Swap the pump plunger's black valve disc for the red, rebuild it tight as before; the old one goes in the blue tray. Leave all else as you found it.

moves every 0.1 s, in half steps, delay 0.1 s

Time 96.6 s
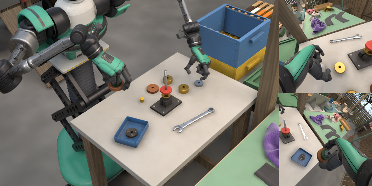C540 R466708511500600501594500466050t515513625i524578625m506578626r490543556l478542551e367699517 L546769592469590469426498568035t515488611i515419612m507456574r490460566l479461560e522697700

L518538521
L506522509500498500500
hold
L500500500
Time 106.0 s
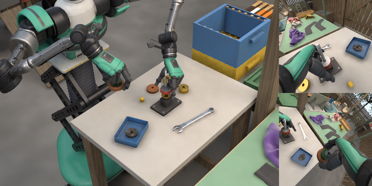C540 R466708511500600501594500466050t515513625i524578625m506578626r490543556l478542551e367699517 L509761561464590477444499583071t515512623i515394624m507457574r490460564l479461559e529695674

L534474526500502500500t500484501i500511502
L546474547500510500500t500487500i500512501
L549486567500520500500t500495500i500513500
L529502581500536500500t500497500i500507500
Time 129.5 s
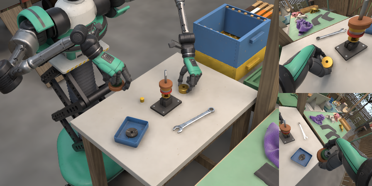C540 R466709511500600501594500466050t516513625i524578626m506578626r490543556l478542551e367699517 L532779586464590476443499582025t515482624i515427625m507456572r490460564l479461558e524700694

L500468500m500500497r500500497l501500497
L496444499m500500497l500500498
L492420491m500500497r500500497l500500498
L483406480m500500497l500500498
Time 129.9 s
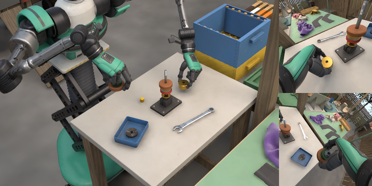C540 R466709511500600501594500466050t516513625i524578626m506578626r490543556l478542551e367699517 L532770586464590476443500582025t515482624i515427625m507456568r490460561l479460555e524698696

L473402470
L469402466m500500497r500499497l500499498e506472486
L468402464e507466479
L469402466
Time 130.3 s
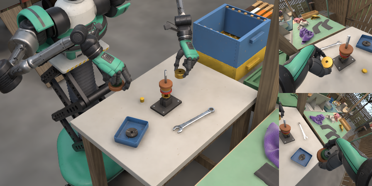C540 R466709511500600501594500466050t516513625i524578626m506578626r490543556l478542551e367699517 L527750580464590476443500582025t515482624i515427625m507456565r490460558l479460553e523694697

Rt500518497 L469402466m500499498r499499499l500499499
L466404463
L464412457
L452442446r500498499e509458443
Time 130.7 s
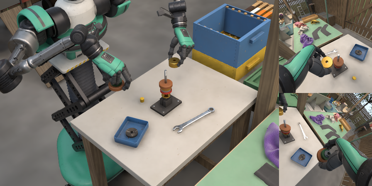C540 R466709511500600501594500466050t516513624i524578626m506578626r490543556l478542551e367699517 L520730572464590476443499582026t515482624i515427625m507455563r490459557l478458551e525687691

L445476439
L462508456
L485526482
L499522499
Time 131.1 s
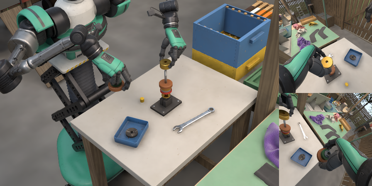C540 R466709511500600501594500466050t516513624i524578626m506578626r490543556l478542551e367699517 L511727562464590477444499583026t515482624i515427625m507455562r490457556l478458551e527681680

L500510503
hold
hold
hold
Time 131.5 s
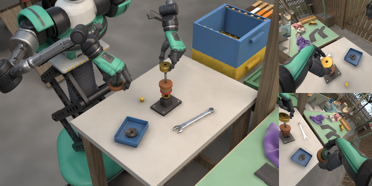C540 R466709511500600501594500466050t516513624i524578626m506578626r490543556l478542551e367699517 L511729562464590476444499583026t515482624i515427625m507455562r490457556l478458551e527681679

hold
L501498501500500497500
L501500501
L500504500500500497500
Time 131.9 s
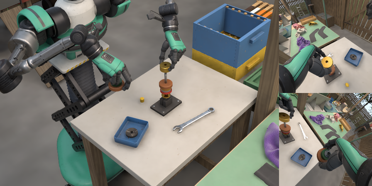C540 R466709511500600501594500466050t516513624i524578626m506578626r490543556l478542551e367699517 L511729562465591476444500583026t515482624i515427625m507455562r490457556l478458551e527681679

L500508500
L500508500499500499500
L499508501
L499506501
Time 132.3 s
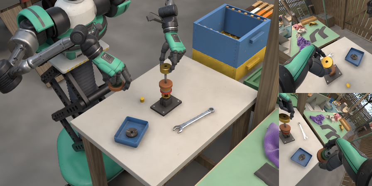C540 R466709511500600501594500466050t516513624i524578626m506578626r490543556l478542551e367699517 L511731562466591476444501583026t515482624i515427625m507455562r490457556l478458551e527682679

L500504500
hold
hold
hold
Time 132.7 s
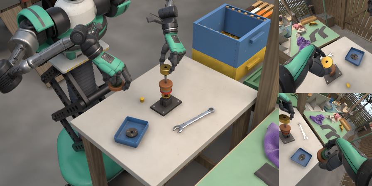C540 R466709511500600501594500466050t516513624i524578626m506578626r490543556l478542551e367699517 L511732562466591476444501583026t515482624i515427625m507455562r490457556l478458551e527682679

L499520501
L499544501
L500558500e503510492
L500556500
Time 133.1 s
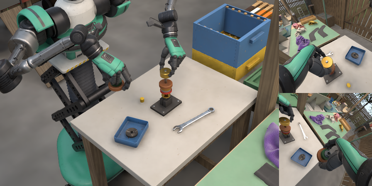C540 R466709511500600501594500466050t516513624i524578626m506578626r490543556l478542551e367699517 L511738562466591476444501583026t515482624i515427625m507455562r490457556l478458551e527684678

L499542501
Rt499519497 L500528503
L500512500
L500504500
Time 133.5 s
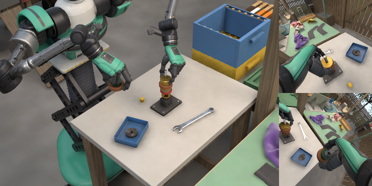C540 R466709511500600501594500466050t515513624i524578626m506578626r490543556l478542551e367699517 L511746562466591476444501583026t515482624i515427625m507455562r490457556l478458551e528686677

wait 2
Lt500486498i502513498
Lt500495499i501504499
Rt502518497 Lt500501500i500499500
Lt500502500i500499500
L500502500t500502500i500499500
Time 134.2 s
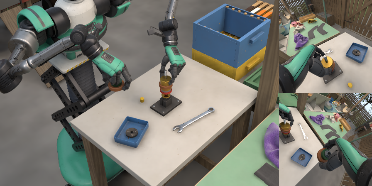C540 R466709511500600501594500466050t514513624i524578626m506578626r490543556l478542551e367699517 L511746562466591476443501582027t515483624i515426625m507455562r490457556l478458551e528686677

Lt500502500i500498500
Lt500505500i500494500m500501502r500501501l500501501
Lt500506500i500492500m500501506r500500503l500502504
Lt500504500m500501508r500501504l500501503
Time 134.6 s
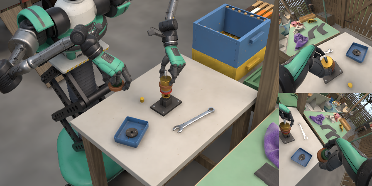C540 R466709511500600501594500466050t515513624i524578626m506578626r490543556l478542551e367699517 L511747562466591476444501583031t515486624i515423625m507455563r490457556l478459551e528686677

Lm500501507r500503504l501501505
R503500503 L503496503m500500506r500502506l501501504
R518506521500496500500 L517482514l501501504
R538512544500492500500 L538470530r500500504
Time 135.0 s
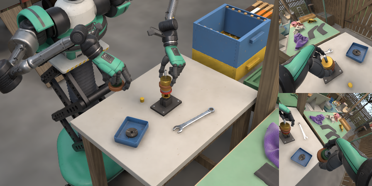C540 R466709511500600501594500466050t515513624i524578626m506578626r490543556l478542551e367699517 L511747562466591476444501583038t515490624i515417625m507457571r490460561l479461557e528686677

R551516560499488499500 L561468547500502500500l500500502
R556518565499488499500 L576472560500506500500r500500502l500500501
R556520565501488499500 L583476564501510501500m500500501r500500501
R555520564501488499500 L583478564501512501500
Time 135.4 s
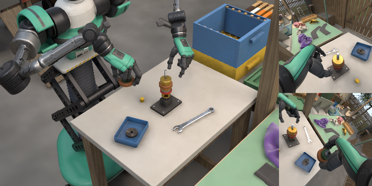C540 R476712522501600500596499473050t515513624i524578626m506578626r490543556l478542551e376700516 L523741571466591476445501583038t515490624i515417625m507456574r490460565l479461560e526688688

R555520564501488499500 L580478564501514501500
R556520565500488497500 L580478564500514500500e488508531
R556520565500488497500 L582478566500516500500e491504523
R556520565499488499500t502518498m499490498 L582478566501516501500e494502511
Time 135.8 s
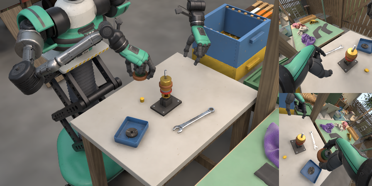C540 R488717536502600501598499482050t515513624i524578626m506578626r490543556l478542551e388702517 L540736584463591480453501588038t515490624i515417625m507456574r490460566l479461560e523692697

R558520564500490500500 L580478564501516501500e499502501
R556518563501490499500 L579478563500514500500e501498496
R555520564500488497500 L566482553500512500500
R552520564500488497500 L546486538501510501500
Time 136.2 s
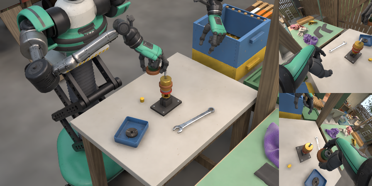C540 R500721549502600502599499490050t516513624i524578625m506578626r490543556l478542551e401703520 L558731598460590484463500593038t515490624i515417625m507456574r490460566l479461560e522692698

R546528555500490497500 L525492520
R536536543501492499500 L510496507
R520540523 L501500501
R506534509
